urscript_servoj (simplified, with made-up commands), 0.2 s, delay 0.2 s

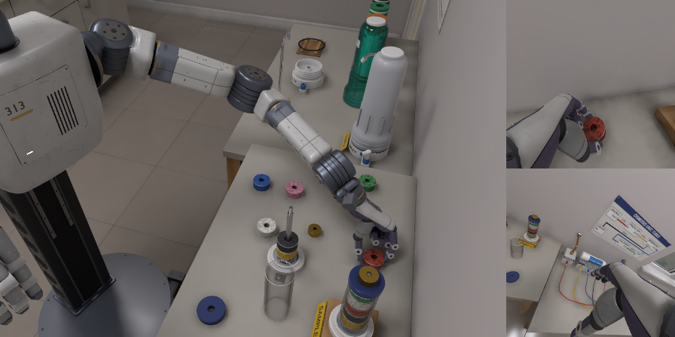R joints 120 60 -76 113 90 -98 52, 472 -257 416, 0 0 -100, 100 0 0, 96, tips 15 -12 123, 21 106 124, 4 106 125, -13 107 122, -28 104 102. L joints 61 40 -67 66 43 -49 75, 752 299 21, 22 -34 -92, -84 -55 0, 25, tips 15 -18 124, 16 -73 125, 7 -44 69, -9 -40 61, -21 -40 55. Torso joints 672. Base. Camera 843 -304 800, -42 60 -68, 81 58 1
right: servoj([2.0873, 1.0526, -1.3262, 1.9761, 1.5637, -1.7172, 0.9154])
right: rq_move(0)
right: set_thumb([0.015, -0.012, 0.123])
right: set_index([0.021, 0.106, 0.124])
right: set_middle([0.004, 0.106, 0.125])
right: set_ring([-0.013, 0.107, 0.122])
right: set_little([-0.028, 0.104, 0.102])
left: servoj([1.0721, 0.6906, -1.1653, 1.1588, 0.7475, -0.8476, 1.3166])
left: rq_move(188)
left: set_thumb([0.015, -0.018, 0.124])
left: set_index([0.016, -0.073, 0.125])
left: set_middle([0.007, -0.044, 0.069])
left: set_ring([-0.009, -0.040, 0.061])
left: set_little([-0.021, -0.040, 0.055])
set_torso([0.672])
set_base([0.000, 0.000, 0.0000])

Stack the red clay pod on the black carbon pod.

right: servoj([2.0885, 1.0530, -1.3255, 1.9763, 1.5647, -1.7183, 0.9154])
left: servoj([1.1291, 0.7640, -1.1485, 1.3474, 0.7629, -0.9974, 1.3694])
left: rq_move(227)
left: set_thumb([0.016, -0.032, 0.122])
left: set_index([0.017, -0.058, 0.122])
left: set_middle([0.007, -0.044, 0.065])
left: set_ring([-0.010, -0.040, 0.057])
left: set_little([-0.021, -0.041, 0.053])
